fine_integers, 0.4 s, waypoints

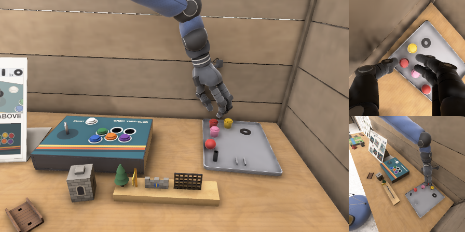R 304 -1091 83, -18 -32 -93, -98 12 15, 40, tips 0 -32 176, 15 31 178, -15 31 178. Base. Camera -149 -472 443, 65 -60 -47, -67 -75 3
30396,-109104,8285,18677,-20541,1713,4042,0,-3230,17627,1517,3067,17768,-1517,3058,17791,0,0,0

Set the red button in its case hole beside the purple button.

30561,-109252,4497,19751,-19572,1935,4049,0,-3301,17633,1517,3076,17762,-1517,3115,17867,0,0,6
